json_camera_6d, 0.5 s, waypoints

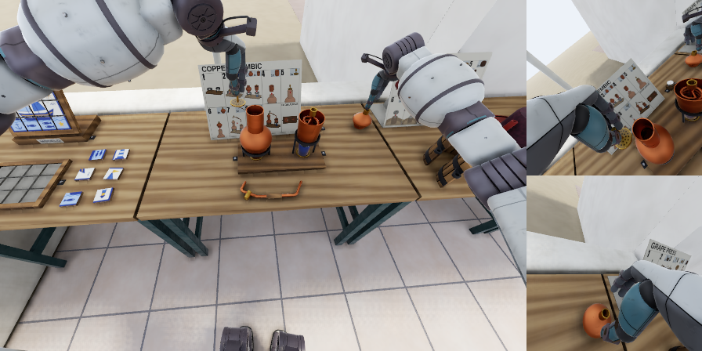R 470 -328 816, 0 58 82, 58 -66 47, 73, tips 21 11 153, 34 104 155, 9 105 155. L -80 -262 563, -1 58 81, -16 80 -58, 0, tips 22 -47 153, 34 -67 155, 9 -68 155. Base. Head 5 55. Camera 622, 0 -58 -82
{"right": {"position": [0.470, -0.328, 0.816], "rotation": [-0.812, -0.480, 0.334, 0.584, -0.661, 0.470], "gripper": 0.073, "thumb": [0.021, 0.011, 0.153], "index": [0.034, 0.104, 0.155], "middle": [0.009, 0.105, 0.155]}, "left": {"position": [-0.080, -0.262, 0.563], "rotation": [0.987, 0.134, -0.087, -0.159, 0.801, -0.576], "gripper": 0.000, "thumb": [0.022, -0.047, 0.153], "index": [0.034, -0.067, 0.155], "middle": [0.009, -0.068, 0.155]}, "base": [0.000, 0.000, 0.000], "head": [0.088, 0.954]}

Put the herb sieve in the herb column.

{"right": {"position": [0.470, -0.328, 0.816], "rotation": [-0.812, -0.480, 0.333, 0.584, -0.661, 0.471], "gripper": 0.073, "thumb": [0.021, 0.011, 0.153], "index": [0.034, 0.103, 0.155], "middle": [0.009, 0.105, 0.155]}, "left": {"position": [-0.031, -0.255, 0.565], "rotation": [0.964, 0.218, -0.155, -0.267, 0.781, -0.564], "gripper": 0.000, "thumb": [0.022, -0.053, 0.151], "index": [0.033, -0.064, 0.154], "middle": [0.008, -0.064, 0.153]}, "base": [0.000, 0.000, 0.000], "head": [0.088, 0.954]}
